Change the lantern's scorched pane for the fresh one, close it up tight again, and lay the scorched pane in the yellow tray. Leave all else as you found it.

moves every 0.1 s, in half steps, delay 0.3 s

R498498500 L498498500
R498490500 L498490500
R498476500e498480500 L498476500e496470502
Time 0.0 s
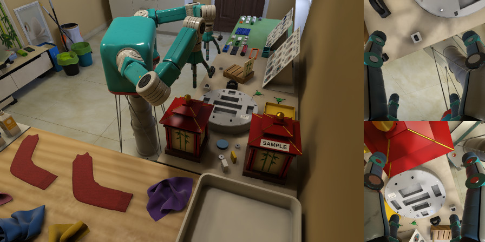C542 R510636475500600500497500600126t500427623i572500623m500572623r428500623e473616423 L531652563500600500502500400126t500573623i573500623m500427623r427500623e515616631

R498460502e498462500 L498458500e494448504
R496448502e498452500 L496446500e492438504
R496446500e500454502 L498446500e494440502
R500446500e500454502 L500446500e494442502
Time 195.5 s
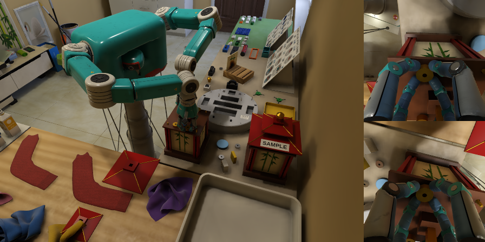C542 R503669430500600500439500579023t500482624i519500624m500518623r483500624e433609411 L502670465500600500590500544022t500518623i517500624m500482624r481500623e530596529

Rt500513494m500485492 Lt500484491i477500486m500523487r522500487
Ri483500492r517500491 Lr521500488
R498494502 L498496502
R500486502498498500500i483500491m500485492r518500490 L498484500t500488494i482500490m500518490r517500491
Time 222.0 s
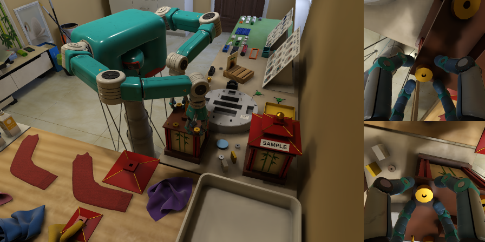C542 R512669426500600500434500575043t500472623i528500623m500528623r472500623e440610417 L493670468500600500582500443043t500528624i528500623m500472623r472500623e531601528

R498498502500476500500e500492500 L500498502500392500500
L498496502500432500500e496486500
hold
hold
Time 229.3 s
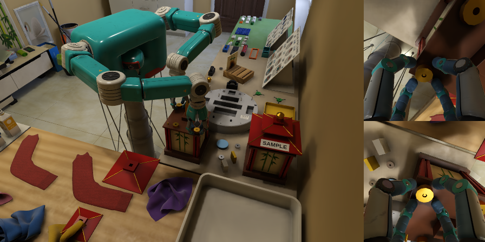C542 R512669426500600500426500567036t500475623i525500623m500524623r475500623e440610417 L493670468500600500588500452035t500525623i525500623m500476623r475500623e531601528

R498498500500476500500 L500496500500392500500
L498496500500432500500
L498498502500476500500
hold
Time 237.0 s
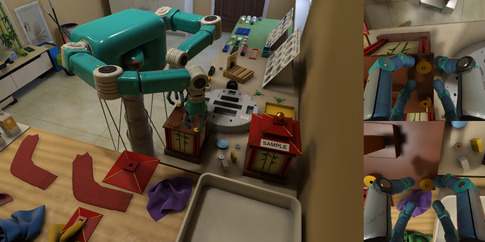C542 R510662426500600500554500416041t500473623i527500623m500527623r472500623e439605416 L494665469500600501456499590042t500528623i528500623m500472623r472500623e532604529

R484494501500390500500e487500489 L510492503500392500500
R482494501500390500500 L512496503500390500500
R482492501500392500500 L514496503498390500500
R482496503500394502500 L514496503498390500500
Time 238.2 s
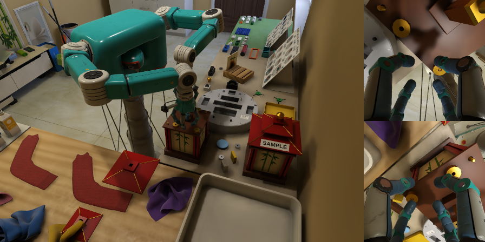C542 R500659427500600500513500599041t500473623i527500623m500527623r472500623e430605409 L502662469500600500478500403042t500528623i528500623m500472623r472500623e534598533

R471490522500392500500 L518494493498390498500e496486500
R473496527500394500500 L519494489500390498500e492486496
R472502529500396500500 L521494485500390500500e490488491
R479510523500414502500 L521498479500392500500
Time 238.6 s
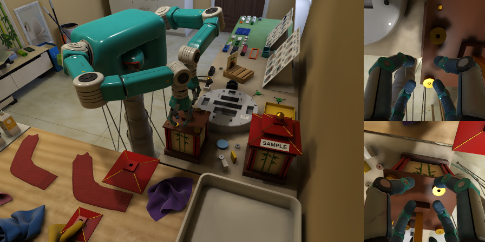C542 R495659429500600500437500577042t500473623i527500623m500527623r472500623e426605407 L506662467499600500556501417042t500528623i528500623m500472623r472500623e534597533

R489514511500440500500 L523494473498396500500
R496512504500466500500 L521496477498414500500
L515496483498440500500
L507496490500466500500
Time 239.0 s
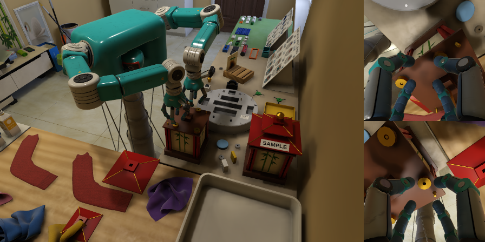C542 R490659434500600500401500514042t500473623i527500623m500527623r472500623e424606406 L510662464500600500599500485042t500528623i528500623m500472623r472500623e532594532

hold
L498496500
hold
hold
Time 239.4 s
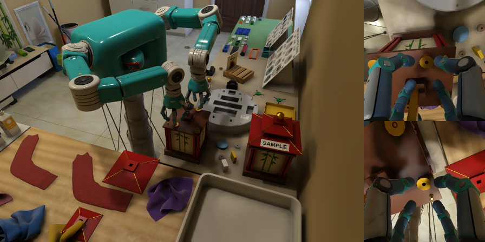C542 R489661435500600500400500499042t500473623i527500623m500527623r472500623e424607406 L514661460500600500595500532042t500528623i528500623m500472623r472500623e530594529

R500506502 L500502502
R500520502 L502510502
R500530500 L504522502
R500532500 L504532500498500498500
R500522500 L502532500
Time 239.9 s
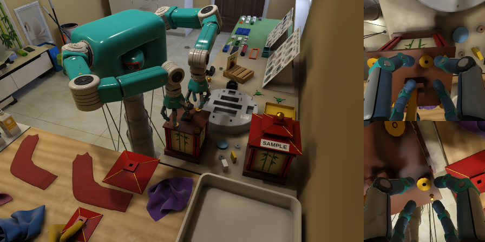C542 R490662435500600500400500500042t500473623i527500623m500527623r472500623e424607406 L514662460500600500594500533042t500528623i528500623m500472623r472500623e530594529

R498508502 L500524502500500500500
R498500502 L500512502
hold
hold
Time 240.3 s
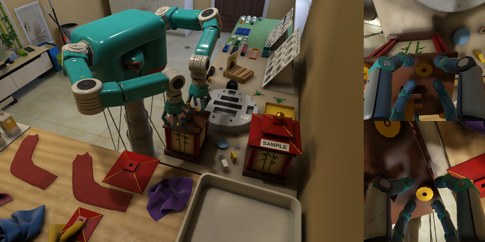C542 R490669435500600500400500500042t500473623i527500623m500527623r472500623e424611406 L515668459500600499594500533042t500528623i528500623m500472623r472500623e531598529

Rm500499500r501500500
Rt500504500i496500500m500495500r505500500 Lt500496500i496500500m500504500r504500500
hold
Ri496500500m500495500r505500500 Lt500496500i496500500r504500500
Rt500504500i496500500m500495500r505500500 Lt500496500i496500500m500504500r504500500
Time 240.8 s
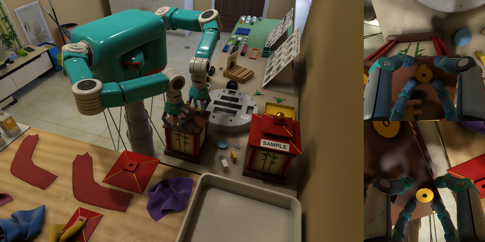C542 R490669435500600500400500500041t500473623i527500623m500527623r473500623e424611406 L515670460500600500594500533042t500528623i528500623m500472623r472500623e531599529

Ri496500500m500495500r505500500 Lt500496500i496500500m500504500r504500500
Rt500504500i496500500m500495500r505500500 Lt500496500i496500500m500504500r504500500
Rt500504500i495500500m500495500r505500500 Lt500496500i495500500m500504500r505500500
Ri495500500m500495500r505500500 Lt500496500m500504500r505500500
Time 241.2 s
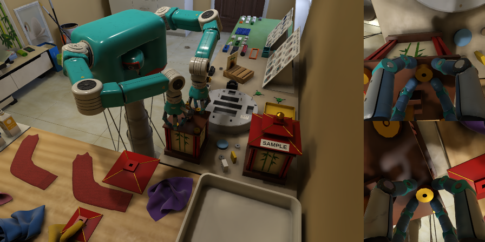C542 R490669435500600500400500500030t500478623i523500623m500521623r479500623e424611406 L515670460500600500595500533032t500522623i523500623m500477623r477500623e531599529

Rt500504501i495500500m500495500r505500500 Lt500496500i495500500m500504500r505500500
Rt500501500i498500499m500497499r503500499 Lt500499500i497500500m500504500r503500500
Rt500506497i490500495m500489494r511500494 Lt500497498i494500497m500505497r506500497
Rt500512493i481500490m500481489r519500489 Lt500491495i486500492m500514493r515500492
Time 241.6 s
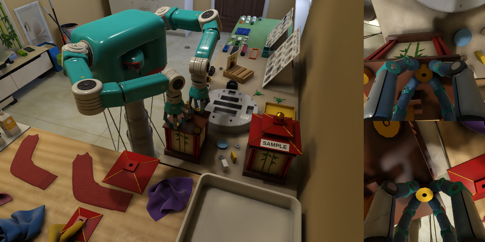C542 R490669435500600500400500500023t500481623i519500623m500517624r483500624e424611406 L515670460500600500595500533024t500518623i519500623m500481623r482500623e531599529

Rt500515491i478500487m500478486r522500486 Lt500485492i478500487m500521488r522500487
Rt500514492m500479487r521500487 Lt500485492m500521488
hold
hold
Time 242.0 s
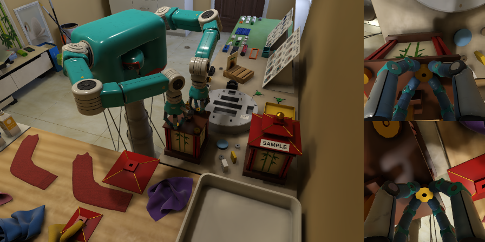C542 R490669435500600500400500500019t500483622i517500623m500515623r485500623e424611406 L515670460500600500594500533021t500516622i517500622m500482622r483500623e531599529

R498484502500498500500 L498488502500498500500
R494472502500494500500 L498476500500490500500m500519490
R477464509500486500500 L506466498500468500500
R459462516500478500500 L516462495500444500500
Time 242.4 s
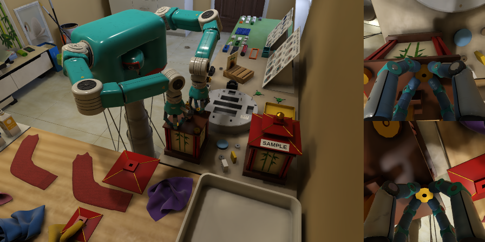C542 R490669435500600500400500500019t500483622i517500622m500515622r485500622e424611406 L515670460500600500594500533019t500516622i516500622m500483622r484500622e531599529

R459472516500480500500 L528466492498434500500
R469486510500486500500 L535476490498436500500
R484494507 L531486490500452500500
R494496504 L516490493500472500500
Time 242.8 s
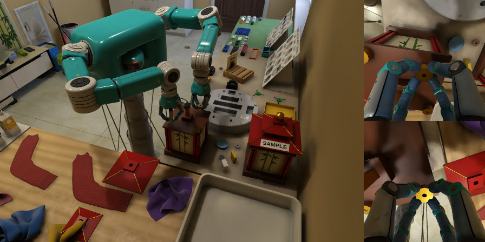C542 R484662437500600500401500488019t500483622i517500622m500515622r485500622e421608404 L518663458500600500581500559019t500516622i516500622m500483622r484500622e530595529

L506492498500486500500
hold
hold
hold
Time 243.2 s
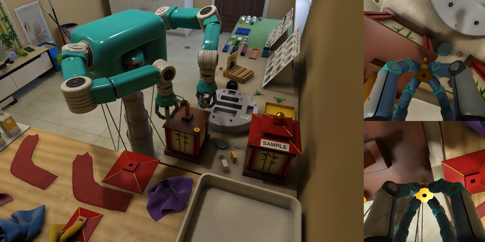C542 R481661438500600500401500484019t500483622i517500622m500515622r485500622e418607403 L523661456500600500559500581019t500516622i516500622m500483622r484500622e529594528

hold
R498504502 L500508502
R498512502 L500518502
R498516500 L500522500
R498516500 L500518500
R498510502500498500500 L500510502
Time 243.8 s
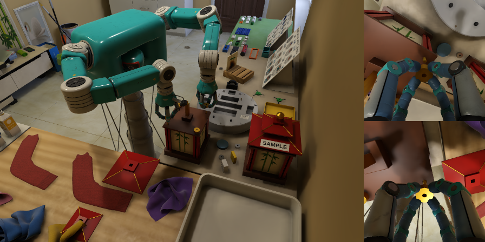C542 R481662438500600500401500484019t500483622i517500622m500515622r485500622e418607403 L523662457500600500558500581019t500516622i516500622m500483622r484500622e529595528

L500502502
hold
hold
hold
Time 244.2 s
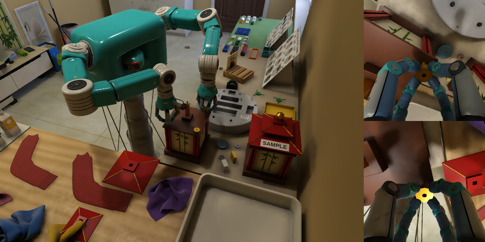C542 R481665438500600500401500483019t500483622i517500622m500515622r485500622e418609403 L524666456500600500558500581019t500516622i516500622m500483622r484500622e529597528

R498500500 L498500502
R498504500 L498506502
R498508500 L498508502
R500508502 L500506500
R500508502 L500508500
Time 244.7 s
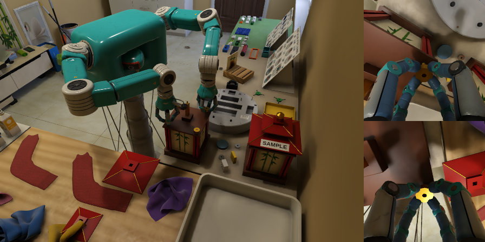C542 R481666438500600500401500483019t500483622i517500622m500515622r485500622e418609403 L524667457500600500558500581019t500516622i516500622m500483622r484500622e529597528

R500494500 L500494500
hold
hold
hold
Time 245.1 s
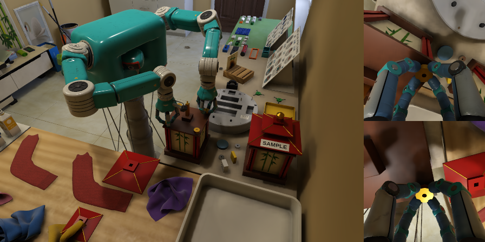C542 R481668438500600500401500483018t500483622i517500622m500515622r485500622e419611403 L524669457500600500558500581019t500516622i516500622m500483622r484500622e529599527

hold
hold
hold
hold
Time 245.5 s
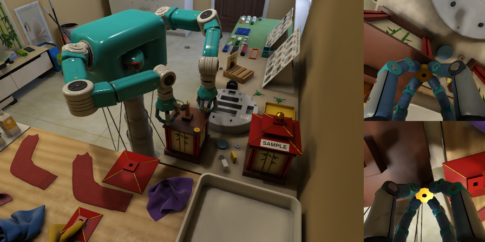C542 R481667438500600500401500483018t500483622i517500622m500515622r485500622e419610403 L524668457500600500558500581019t500516622i516500622m500483622r484500622e529598527

Ri480499488m500480488r520499488
R498500500
R498504500
R498506500
R500504502
hold
Li480501489r520501489
Li480501489r520501489
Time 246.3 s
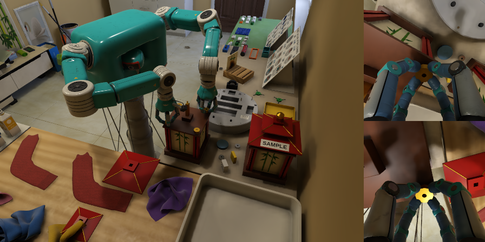C542 R481668438500600500401500483018t500483622i516500622m500515622r485500622e418611403 L524668457500600500558500581019t500516622i516500622m500483622r484500622e529598527

Li480501489r520501489
Li480501489r520501489
Li480501489r520501489
Li480501489r520501489
L498500502i480501489r520501489
L498502500i480502489r520502489
L498504500i480502489r520502489
L498504502i480502489r520502489
Li480502489r520502489
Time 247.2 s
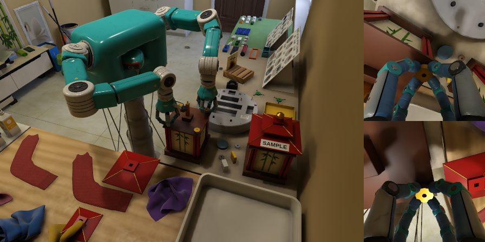C542 R481668438500600500401500483018t500483622i517500622m500515622r485500622e419611403 L524668457500600500558500581019t500516622i516500622m500483622r484500622e530598527

Li480502489r520502489
Li480502489r520502489
Li480502489r520502489
Li480502489r520502489
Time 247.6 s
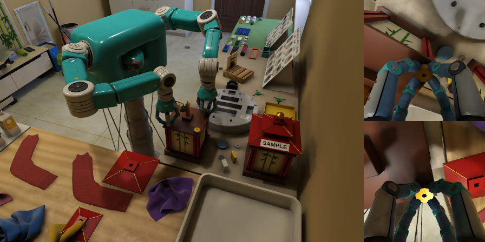C542 R481668438500600500401500483018t500483622i517500622m500515622r485500622e419611403 L524669457500600500558500581019t500516622i516500622m500484622r484500622e530599527

L500496500500504500500i480502489r520502489
R500498502500502500500 L500496500500508500500i480502489r520502489
R500498502500504500500 L500496502500508500500i480502489r520502489
R500498502500506500500 L500496502500524500500i480502489r520502489
R502496502500508500500 L500496502500566500500i480502489r520502489
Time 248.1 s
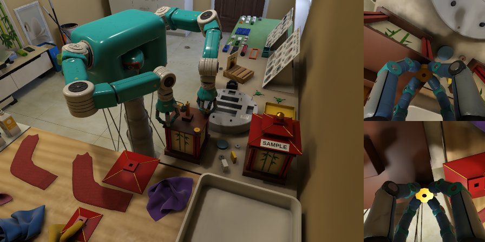C542 R481668438500600500401500483018t500483622i517500622m500515622r485500622e419611403 L524669457500600500560500580019t500516622i517500622m500484622r484500622e529599527

R502496502500526500500 L500496502500600498500i480502489r520502489
R502498502500566498500 L500496502500610498500i480502489r520502489
R502498502498600498500 L500496502500614500500i480502489r520502489
R502496500500612500500 L500496502502614500500i480502489r520502489
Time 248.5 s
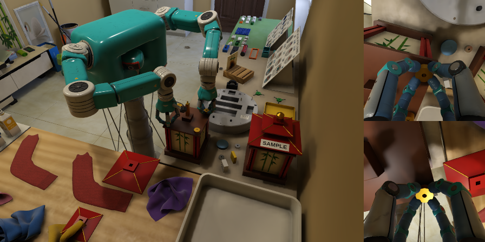C542 R481668438500600500401500489018t500484622i517500622m500515622r485500622e419611403 L524669457500600500583500555019t500516622i517500622m500483622r484500622e530600528

R500496500500614500500e500496500 L500496502502614498500i480502489r520502488
R500498500500616500500 L500496500500614498500i480502489r520502488
R500498500500614500500 L500496502500614500500i480502489r520502488
R500496500500614500500 L500496502500614500500i480502489r520502489
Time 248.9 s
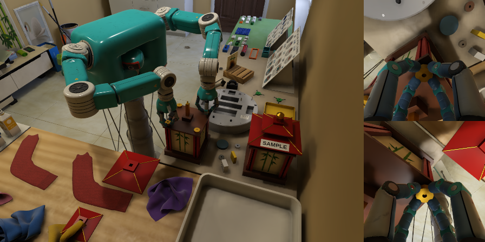C542 R482668438500600500418500557018t500484622i517500622m500515622r485500622e419612403 L524669457500600500596500474019t500516622i516500622m500483622r484500622e531602528

R498496500500616500500e500496500 L500496502502614500500i480502489m501519490r520502489
R498498500500616500500 L500496502500614498500i480502489m501519490r520502489
R498498502500614500500 L500496502500614498500i480502489m501519490r520502488
R498496502500614500500 L500496502500614500500i480502489m501519490r520502488
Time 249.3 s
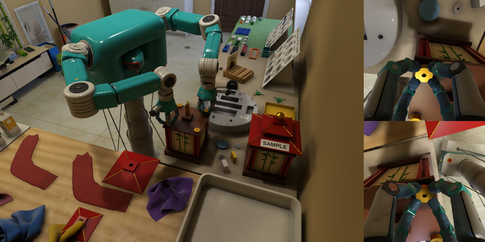C542 R482668438500600500490500599018t500483622i517500622m500515622r485500622e419612403 L524669457500600500544500410019t500516622i516500622m500483622r484500622e531604528

R498498502500614500500 L500496502502614500500i480502489m501519490r520502488
R498498502500614500500e500496500 L500496502500614498500i480502489r520502488
R498496502500614500500 L500496502500614498500i480502489r520502488
R498498504500614500500i480499489r520499488 L500496502500614500500i480503489r520502488
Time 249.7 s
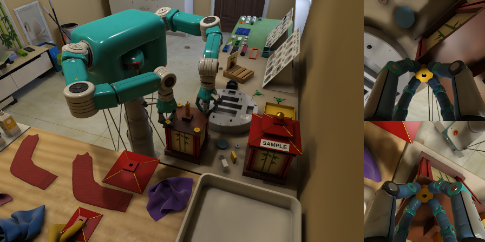C542 R482668438500600500569500573018t500483622i516500622m500515622r485500622e419612403 L524669457500600500461500408019t500516622i516500622m500483622r484500622e532605528

R498498504500612498500 L500496500500612500500i480503489m501519490r520503489
R498496504500614498500 L500496502500614498500i480503489m501519490r520503489
R498496504500614500500e500496500 L500496502500616498500i480503489r520503488
R498498504500614500500 L500496500502616500500i480503489m501519490r520503489
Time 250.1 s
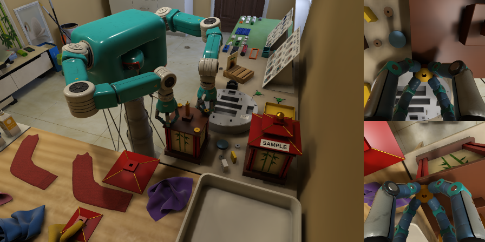C542 R482668437500600500600500496018t500483622i516500622m500515622r485500622e419611403 L524669457500600500405500469019t500516622i516500622m500484622r484500622e532607528

R500498504500614498500 L500496502500614500500i480503489m501519490r520503489
R500496504502614498500 L500496502500614500500i480503488m501519489r520503488
R500496504502614498500e500496500 L500496500500614498500i480503488m501519489r520503488
R500498504500614498500 L500496500500614498500i480503488m501519489r520503488
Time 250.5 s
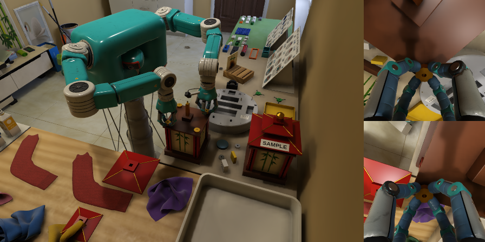C542 R481668437500600499563500422018t500484622i516500622m500515622r485500622e419611403 L524669457500600500414500552019t500516622i516500622m500484622r484500622e532608528

R502496504500614500500 L500496502500596500500i480503489m501518490r520503489
R502496504500614500500 L500496502500552500500i480503489m501519490r520503489
R502498504500596498500 Li480503489m501519490r520503489
R502496504500552498500 L500496502500502500500i480503489m501519490r520503489
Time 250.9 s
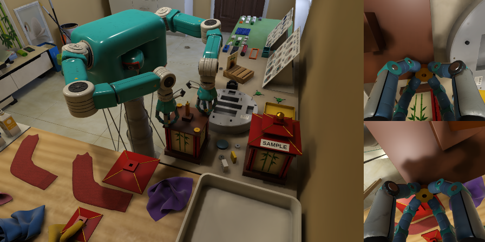C542 R481668438500600500483500401018t500484622i516500622m500515622r485500622e419611403 L524669457500600500481501598019t500516622i516500622m500484622r484500622e532609529

Li480503488m501519489r520503488
Li480503488m501519489r520503488
Li480503488m501519489r520503488
R500496502500500500500 Li480503489m501519490r520503489
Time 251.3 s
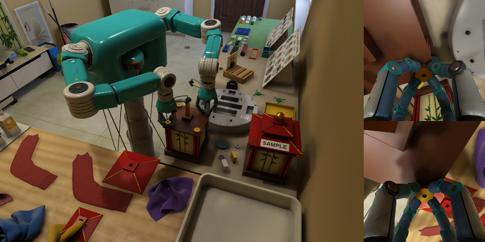C542 R481668438500600500434500425018t500484622i516500622m500515622r485500622e419612403 L524669457500600500495500600019t500516622i517500622m500484622r484500622e532609529

Li480503489m501519490r520503489
Li480503489m501519490r520503489
Li480503488m501519489r520503488
Rt500510495i486499493m500485492r515499493 Lt500490495i485502493m501514493r514502493
R500498502500496498500t500503499i496500498m500495498r504500498 Lt500497498i495501498m500504498r504501498
R502498504500482498500t500499500i501500500m500501500r499500500 Lt500501500i501500500m500499500r499500500
R502498504500442500500t500498500i502500500m500502500r498500500 L498498502500496500500t500502500i502500500m500498500r498500500
R500498502500404500500t500496500i503500500m500503500r497500500 L500498502500482500500t500503500i503500500m500497500r497500500
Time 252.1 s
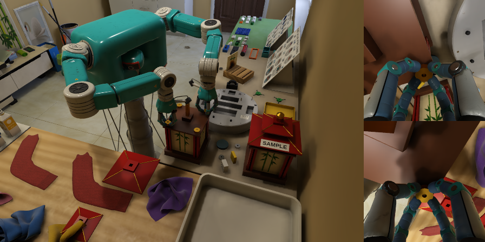C542 R481668438500600500434500425019t500484622i517500622m500516622r485500622e419612403 L524669457500600500495500600019t500516622i517500622m500483622r484500622e532609529

R500496502500386500500t500495500i504500500m500504499r495500500 L498498502500444500500t500504500i504500500m500496500r495500500
R500496502498384500500t500496501i505500500m500505499r493500500 L498496500500404500500t500505500i505500500m500495500r494500500
R498496502498384500500t500497501m500505500 L498496500498388500500t500504500
R498498500500384500500t500498501i503500501e500494500 L498496502498386500500t500503501r497500501
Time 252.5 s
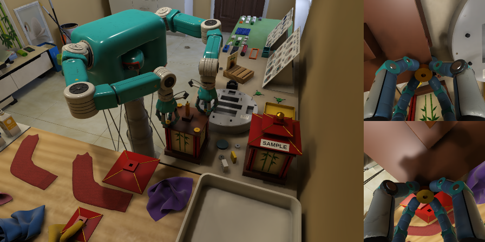C542 R482669438500600500478500402026t500480622i520500622m500520623r481500623e419612403 L524670457500600500484500599025t500519622i520500623m500480622r481500622e532609529

R498498500500384500500 L498496502500384500500m500498501
R498496500500384500500t500499500 L498498500500384502500
R498496500500382502500t500499500 L498498500498382500500t500501500r499500500
R498498500498384502500 L498498502498382500500
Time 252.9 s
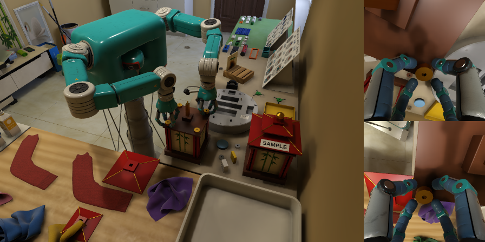C542 R482668438500600500561500421035t500477623i524500623m500524623r475500623e419612403 L524669457500600500416501555034t500524623i524500623m500476623r476500623e532608529

R498498502498384500500 L498496502498384500500
R498496502500384500500 L498496500500384500500
R498496500500384500500e500494500 L498496500500384500500
R500496500500384500500 L500496502498384500500
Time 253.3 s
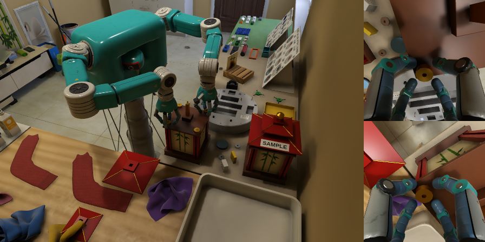C542 R482668438500600500600500496036t500476623i525500623m500525623r475500623e419612403 L524669457500600500404500470037t500525623i524500623m500475623r475500623e532607529

R500496502500384500500 L500496502498384500500
R498498502500382500500 L500496502498382500500
R498498500498382500500 L498498500498384502500
R498496502498384500500e504494502 L498496500498384502500
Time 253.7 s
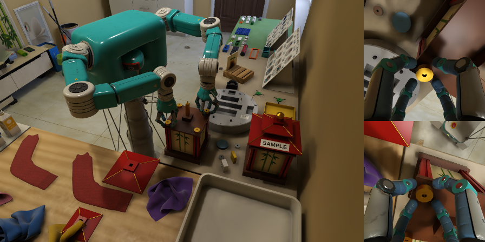C542 R482668438500600500568500573036t500476623i525500623m500525623r475500623e419612403 L524669457501600500461500408037t500525623i524500623m500475623r475500623e532607528

R500496504498384500500 L500496502500382500500
R500496502500384500500 L500496502500384500500
R498498500500382502500 L498498502500384500500
R498498500500382500500 L498496502500384500500
